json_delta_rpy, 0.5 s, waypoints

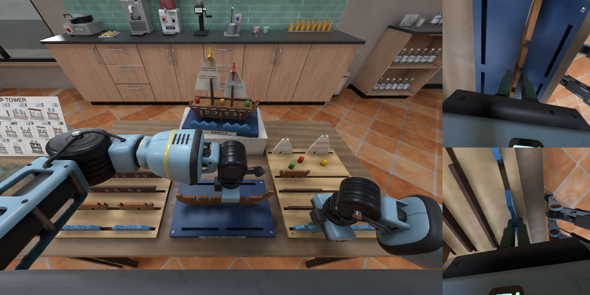R 321 -295 21, 0 1 -100, -100 0 0, 7. L 402 -25 54, 0 1 -100, -100 0 0, 20. Base. Head 0 47. Camera 178 0 545, 68 0 -73, 0 -100 0

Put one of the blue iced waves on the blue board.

{"right": {"position": {"x": 15.0, "y": 20.9, "z": 84.6}, "rotation": {"roll": -0.5, "pitch": 0.5, "yaw": 0.6}, "grip": 0.00}, "left": {"position": {"x": -1.1, "y": 29.6, "z": 48.0}, "rotation": {"roll": -0.7, "pitch": -0.1, "yaw": -0.1}}, "base": {"forward": -0.1, "left": 0.2, "turn_left": 0.0}}
